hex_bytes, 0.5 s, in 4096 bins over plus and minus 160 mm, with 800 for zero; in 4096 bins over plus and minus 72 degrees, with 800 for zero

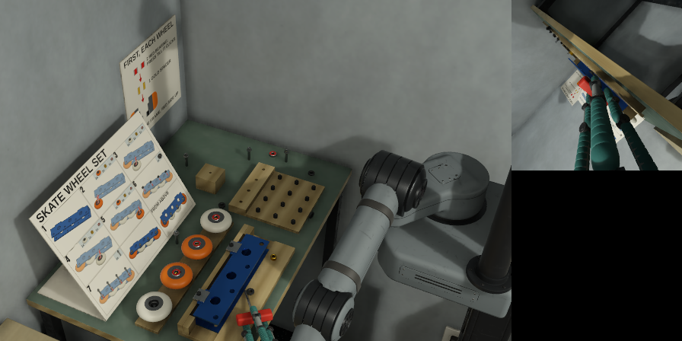R 12 1264 948, -21 24 95, 5 97 -23, 30. Base. Camera 1304, 1 66 75, 100 -1 0

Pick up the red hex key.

83A7BB7F5800800800FFF800800800
